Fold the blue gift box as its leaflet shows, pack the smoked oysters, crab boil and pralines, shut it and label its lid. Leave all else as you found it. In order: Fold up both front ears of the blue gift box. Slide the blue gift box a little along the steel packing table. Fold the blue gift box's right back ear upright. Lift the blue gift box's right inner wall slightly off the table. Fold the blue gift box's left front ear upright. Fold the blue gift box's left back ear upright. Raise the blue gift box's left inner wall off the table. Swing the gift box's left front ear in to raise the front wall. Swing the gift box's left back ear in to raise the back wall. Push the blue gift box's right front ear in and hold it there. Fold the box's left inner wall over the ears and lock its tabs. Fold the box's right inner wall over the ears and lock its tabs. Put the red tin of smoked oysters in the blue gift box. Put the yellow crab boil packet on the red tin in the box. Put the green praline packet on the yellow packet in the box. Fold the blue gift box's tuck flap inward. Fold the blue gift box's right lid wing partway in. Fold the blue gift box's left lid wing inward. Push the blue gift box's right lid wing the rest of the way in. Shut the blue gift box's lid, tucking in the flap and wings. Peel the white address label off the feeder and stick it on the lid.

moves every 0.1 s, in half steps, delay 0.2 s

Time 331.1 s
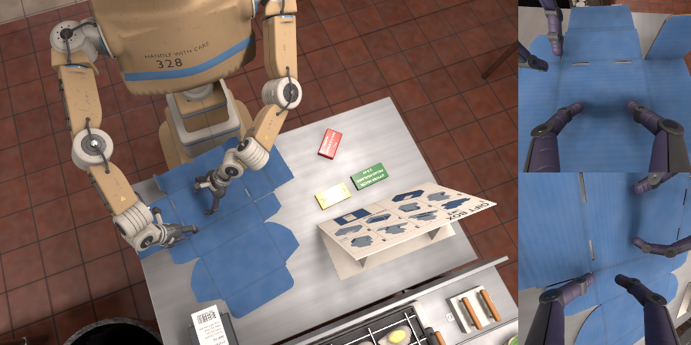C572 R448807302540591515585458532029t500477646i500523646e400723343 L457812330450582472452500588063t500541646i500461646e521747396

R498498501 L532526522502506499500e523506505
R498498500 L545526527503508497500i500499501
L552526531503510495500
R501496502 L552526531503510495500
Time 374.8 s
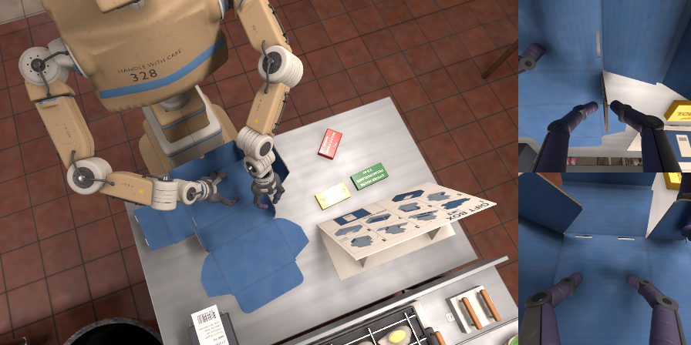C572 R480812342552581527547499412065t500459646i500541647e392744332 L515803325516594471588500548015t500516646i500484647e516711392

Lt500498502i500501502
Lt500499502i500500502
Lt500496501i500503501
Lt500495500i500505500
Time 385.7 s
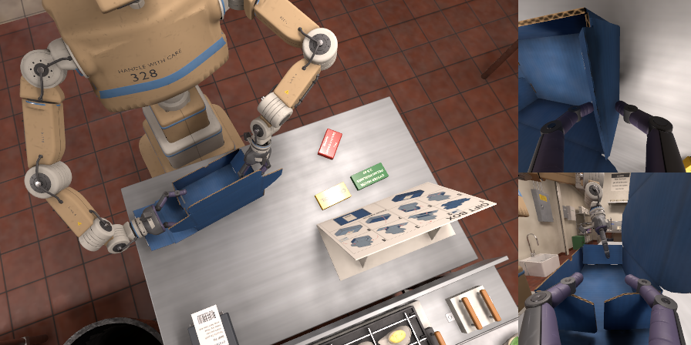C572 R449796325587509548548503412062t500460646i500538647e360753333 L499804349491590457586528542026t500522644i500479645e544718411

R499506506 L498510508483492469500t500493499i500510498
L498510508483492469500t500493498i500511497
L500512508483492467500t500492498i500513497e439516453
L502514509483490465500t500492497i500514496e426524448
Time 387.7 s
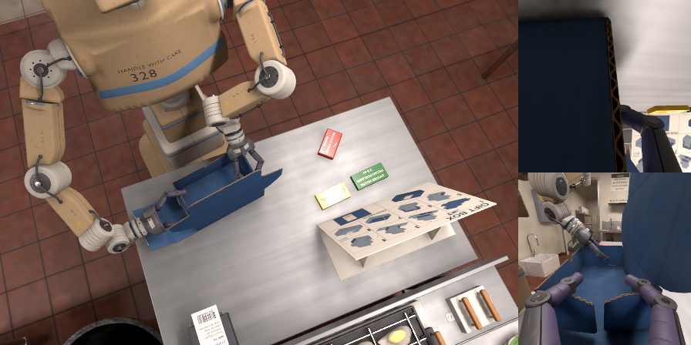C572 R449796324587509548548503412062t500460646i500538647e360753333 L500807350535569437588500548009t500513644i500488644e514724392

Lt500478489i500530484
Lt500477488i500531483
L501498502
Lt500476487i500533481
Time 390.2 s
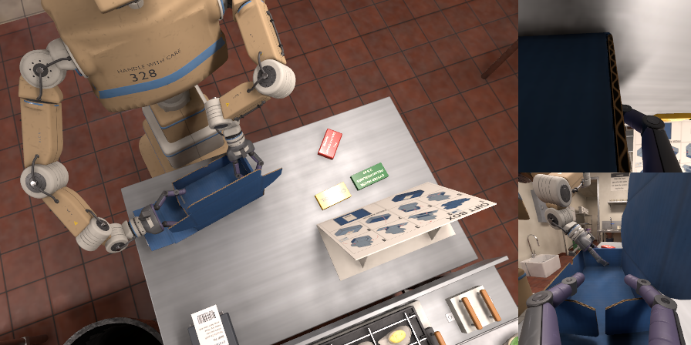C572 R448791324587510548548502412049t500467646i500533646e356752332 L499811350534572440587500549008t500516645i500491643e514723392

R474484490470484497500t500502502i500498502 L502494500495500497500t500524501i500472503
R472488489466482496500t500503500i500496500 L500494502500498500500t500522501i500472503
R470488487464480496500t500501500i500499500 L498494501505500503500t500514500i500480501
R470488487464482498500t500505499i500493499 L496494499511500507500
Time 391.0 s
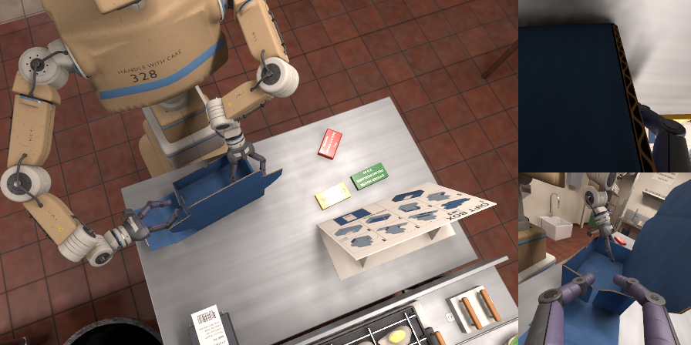C572 R436787318575532558566463434026t500477646i500520646e356733324 L498809349531579446587499549068t500543646i500458646e517720393

R474490490466482498500 L495496497516500510500
R474492490464482498500 L495496497516500510500
R474494490464482498500 L494496499516500510500
R477496493466482496500 L494496499516500510500
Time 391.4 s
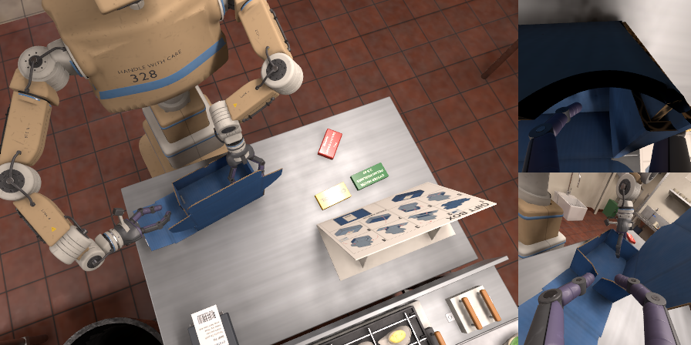C572 R430786315568545558572448455030t500476646i500523647e354725323 L497809348525586456587499549069t500544646i500458646e520717394

R477498493466482496500e493464496 L495496497516500510500
R479500493466482498500 L495496495516500510500
R479500493464482498500 L495496497516500510500
R481502494464482498500 L495498497517500508500e491494496
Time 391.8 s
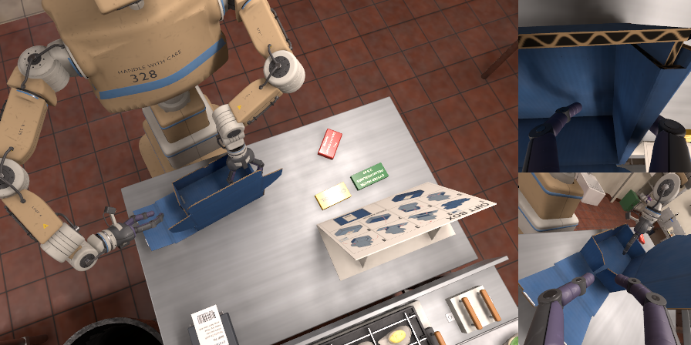C572 R425786313562557554575438479030t500476646i500523647e352717322 L495809347519592467587500549069t500544646i500458646e520716394

R481504494464482496500 L495498497515500508500
R481504494464482496500 L494502499513500507500
R479504493464482498500 L496510501509500506500
R479502493464482498500 L500518502505500505500
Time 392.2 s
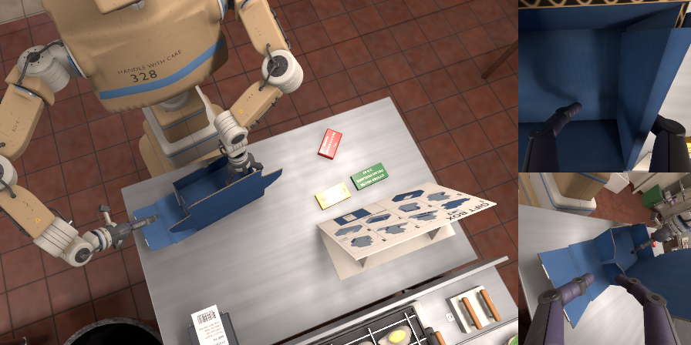C572 R420788310558568545574433505030t500476646i500523647e348712323 L494809346514596477587499549069t500544646i500458646e519715393

R479502493464482498500 L501524502
R479512493468484497500 L501520502
R476526488471486499500
R469552483481490502500 Li500498502
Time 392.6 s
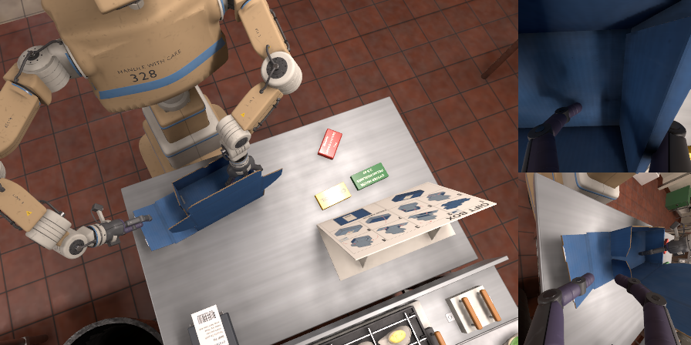C572 R416789308555577534571436531030t500476646i500523647e343709325 L494812346511597478587501549069t500544646i500458645e519717393

R462576479490496506500 L501516504503500497500i500498503
R471564485495500505500
R485530494 Lt500498500i500497503
L503516505i500496504
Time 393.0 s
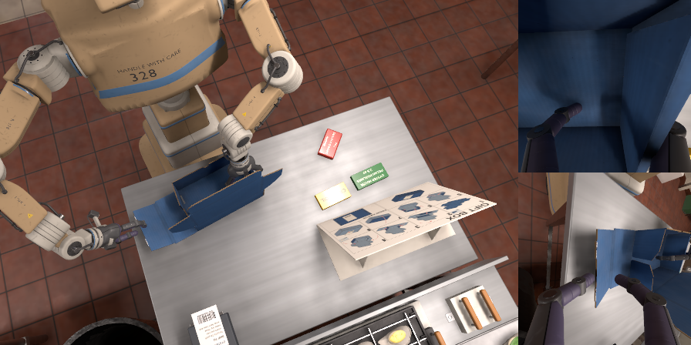C572 R409802304551581529570441539030t500476646i500523647e344714324 L493812346510597478587502549069t500545646i500459645e520717394

hold
Li500495504
R505504503503500495500 Lt500497500
R513512507508500485500t500502500i500497500 Li500494503
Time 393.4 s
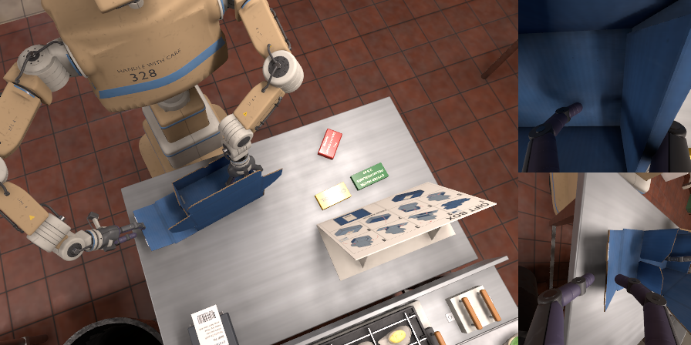C572 R408803304551581528571441540030t500476646i500523647e344714325 L493812346509597477587503549069t500545646i500459646e520717394

R520516511510500484500t500504500i500495500
R522516513t500504500i500495500 Li500493503
R524514514501500496500t500504500i500495500 Lt500497500
R525512516t500504500i500495500 Li500492503
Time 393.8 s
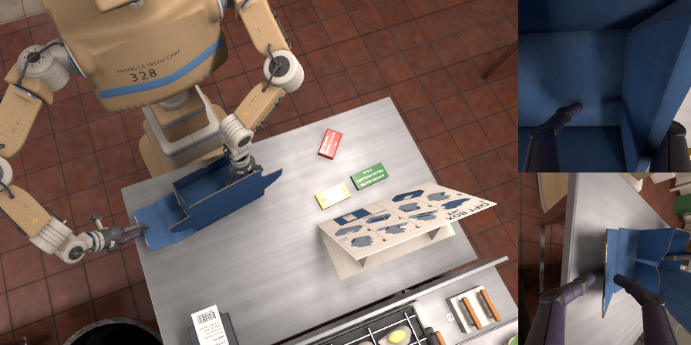C572 R412807306558575533565434536021t500480646i500519647e345719324 L494812346509597477587503548068t500544646i500459646e520717394

R518508512t500502500i500499500
Rt500504499i500493498 Lt500497500i500492503
Rt500501500i500498499 Li500491503
Rt500505498i500491496
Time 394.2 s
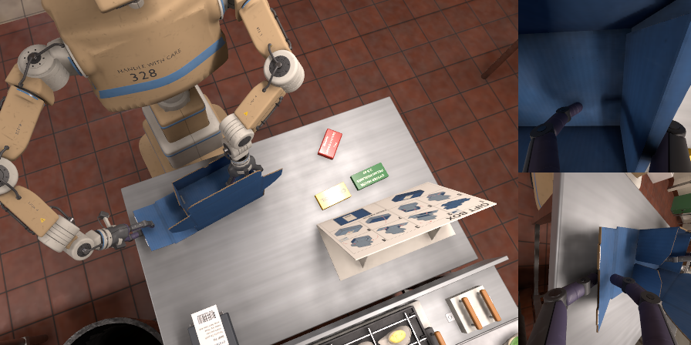C572 R415808308558575532565433537015t500484646i500515646e346721324 L494812346509597477587503548068t500544646i500459646e520717394

Rt500503501i500497501 Li500490502
Rt500503501 Lt500496500
Rt500502501i500500502
Rt500504500i500496500 Li500489502
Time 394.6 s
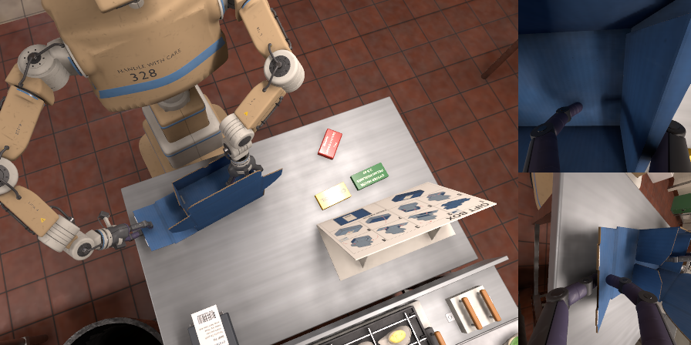C572 R415808308558575532565433537005t500488646i500510646e346721324 L494812346509597477587503548068t500544646i500459647e521717394

Rt500505500i500495500
Rt500505500i500495500
Rt500504498i500494497 Li500489502
Rt500509495i500486492 Lt500498499
Rt500514492i500478487
Li500488501
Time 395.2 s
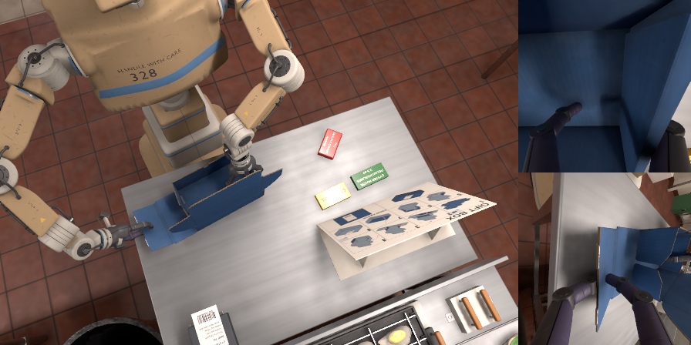C572 R415808307558575532565433537000t500491646i500508647e346721324 L494812346509597477587503548068t500543646i500458647e521717394

Rt500514493i500479489
hold
R505478503500500502500 Lt500498500i500488502
R514450509499500504500
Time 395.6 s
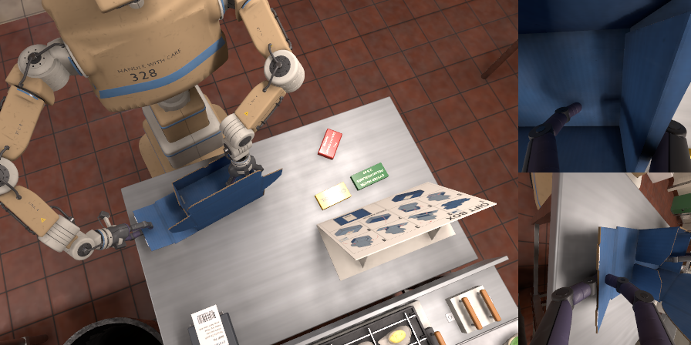C572 R415808308558574532565433537000t500492645i500507646e346721324 L494812346509597477587503548069t500543645i500458646e521717394

R525434514493500513500
R532432520489500522500 Li500487502
R536438521483498529500
R536446523482498533500 Lt500499501
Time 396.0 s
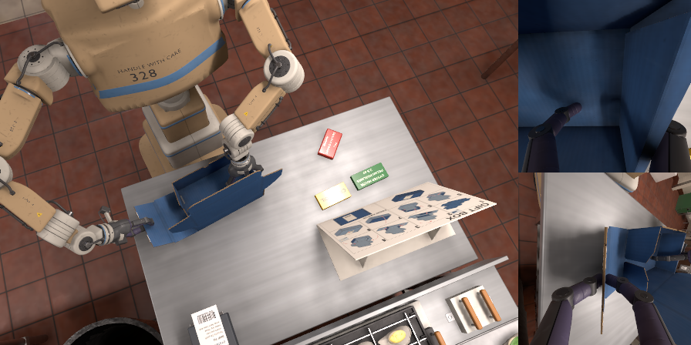C572 R420798310552580529570440539000t500493645i500507646e346713324 L494812346509597477587503548069t500543646i500458646e520717394

R536454523482500535500
R536460523481500537500 Li500487503
R541462526479500536500
R549464530479500536500
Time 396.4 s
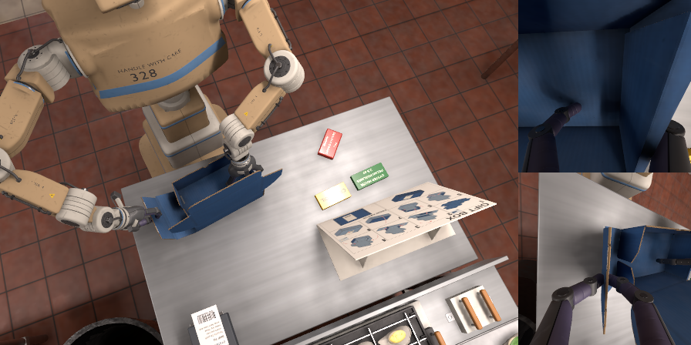C572 R426789314531593517582464546000t500493645i500507646e357702322 L494812346509597477587503548069t500543646i500457646e520717394

R556466532482500535500
R560470534482500533500
R561478537482500533500 Li500486502
R563486537483500531500t500511495i500480489
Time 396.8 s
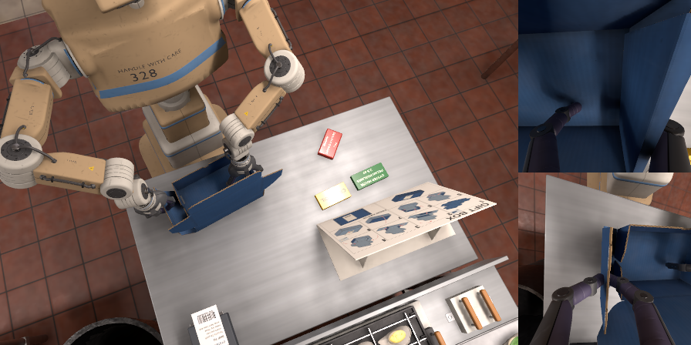C572 R436783319507600504587492549000t500493645i500507646e382693325 L494812346509597477587503548069t500543647i500457647e521717394

R543488526490500518500t500505498i500491496 Lt500500499
R510484509498498501500t500499500i500501500 Li500486501
R487484495504498493500t500497500i500502500 Li500487501
R478484491507500489500t500496500i500504500 Lt500501500
